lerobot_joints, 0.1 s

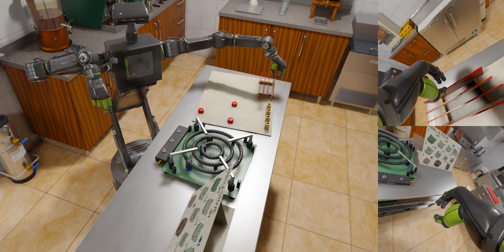R joints 129 67 -96 115 89 -85 49, 440 -280 1168, 0 0 -100, 100 0 0, 24, tips 15 28 125, 23 66 125, 6 66 125, -10 40 66, -22 39 59. L joints 115 84 -107 48 81 -62 10, 394 783 1022, -2 -2 -100, -70 -71 3, 14, tips 15 -32 124, 24 -61 125, 6 -61 125, -10 -40 66, -21 -39 60. Torso joints 409. Base. Camera 1492 -463 1948, -66 38 -65, 48 88 3
{"right_j1.pos": 128.8, "right_j2.pos": 66.6, "right_j3.pos": -96.3, "right_j4.pos": 115.2, "right_j5.pos": 88.6, "right_j6.pos": -85.5, "right_j7.pos": 48.6, "right_grip.pos": 25, "right_thumb_x.pos": 15.3, "right_thumb_y.pos": 27.5, "right_thumb_z.pos": 124.6, "right_index_x.pos": 23.4, "right_index_y.pos": 66.1, "right_index_z.pos": 125.0, "right_middle_x.pos": 6.3, "right_middle_y.pos": 66.1, "right_middle_z.pos": 125.1, "right_ring_x.pos": -9.7, "right_ring_y.pos": 40.2, "right_ring_z.pos": 65.7, "right_little_x.pos": -21.5, "right_little_y.pos": 39.3, "right_little_z.pos": 59.4, "left_j1.pos": 114.6, "left_j2.pos": 83.8, "left_j3.pos": -106.9, "left_j4.pos": 48.1, "left_j5.pos": 80.8, "left_j6.pos": -62.4, "left_j7.pos": 10.2, "left_grip.pos": 15, "left_thumb_x.pos": 14.9, "left_thumb_y.pos": -31.9, "left_thumb_z.pos": 124.0, "left_index_x.pos": 23.8, "left_index_y.pos": -61.1, "left_index_z.pos": 125.3, "left_middle_x.pos": 6.2, "left_middle_y.pos": -61.0, "left_middle_z.pos": 125.2, "left_ring_x.pos": -9.6, "left_ring_y.pos": -40.3, "left_ring_z.pos": 66.0, "left_little_x.pos": -21.4, "left_little_y.pos": -39.1, "left_little_z.pos": 59.7, "t1.pos": 409.5, "forward.pos": 0.0, "left.pos": 0.0, "turn_left.pos": 0.0}

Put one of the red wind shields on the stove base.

{"right_j1.pos": 128.8, "right_j2.pos": 66.6, "right_j3.pos": -96.3, "right_j4.pos": 115.1, "right_j5.pos": 88.6, "right_j6.pos": -85.4, "right_j7.pos": 48.6, "right_grip.pos": 25, "right_thumb_x.pos": 14.5, "right_thumb_y.pos": 27.2, "right_thumb_z.pos": 124.7, "right_index_x.pos": 23.4, "right_index_y.pos": 66.2, "right_index_z.pos": 124.9, "right_middle_x.pos": 6.3, "right_middle_y.pos": 66.1, "right_middle_z.pos": 125.1, "right_ring_x.pos": -9.7, "right_ring_y.pos": 40.2, "right_ring_z.pos": 65.8, "right_little_x.pos": -21.4, "right_little_y.pos": 39.3, "right_little_z.pos": 59.4, "left_j1.pos": 112.4, "left_j2.pos": 84.2, "left_j3.pos": -107.5, "left_j4.pos": 48.6, "left_j5.pos": 81.5, "left_j6.pos": -60.1, "left_j7.pos": 11.6, "left_grip.pos": 15, "left_thumb_x.pos": 15.1, "left_thumb_y.pos": -31.9, "left_thumb_z.pos": 124.0, "left_index_x.pos": 23.9, "left_index_y.pos": -61.2, "left_index_z.pos": 125.4, "left_middle_x.pos": 6.2, "left_middle_y.pos": -60.9, "left_middle_z.pos": 125.5, "left_ring_x.pos": -9.7, "left_ring_y.pos": -39.6, "left_ring_z.pos": 66.1, "left_little_x.pos": -21.0, "left_little_y.pos": -38.4, "left_little_z.pos": 59.6, "t1.pos": 409.6, "forward.pos": 0.0, "left.pos": 0.0, "turn_left.pos": 0.0}
